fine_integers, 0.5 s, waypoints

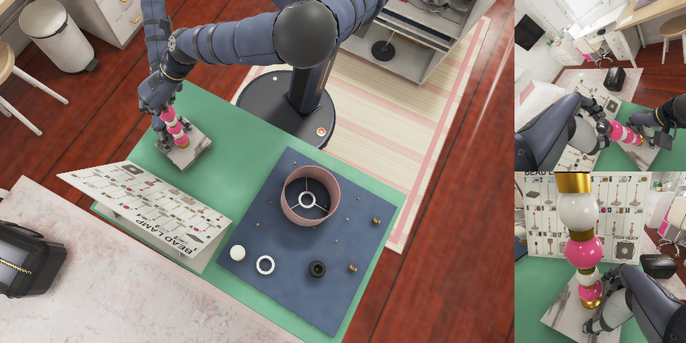R 549 40 43, -14 57 -81, 97 23 0, 59, tips 16 -3 124, 15 97 125, 6 43 75, -10 41 66, -22 39 59. L 544 58 297, 0 0 -100, -98 21 0, 30, tips 15 -24 124, 23 -69 126, 7 -70 125, -10 -40 66, -22 -39 59. Base. Camera 602 554 1081, -18 -24 -95, -80 60 0
54930,4033,4269,-16134,-20440,-5172,5864,1571,-343,12446,1490,9701,12540,619,4340,7457,-978,4072,6622,-2156,3916,5919,54449,5754,29743,19758,-24416,31,3041,1543,-2409,12413,2344,-6941,12564,652,-6958,12527,-975,-4011,6597,-2171,-3936,5918,0,0,0

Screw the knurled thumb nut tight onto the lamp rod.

54911,3856,2995,-16204,-20541,-5121,4313,583,808,12470,1307,9330,12631,621,4342,7467,-979,4074,6636,-2139,3917,5922,54675,5827,29553,19645,-24510,21,1009,1543,-2809,12413,2344,-6341,12564,652,-6458,12527,-976,-4013,6611,-2152,-3938,5835,0,9,0
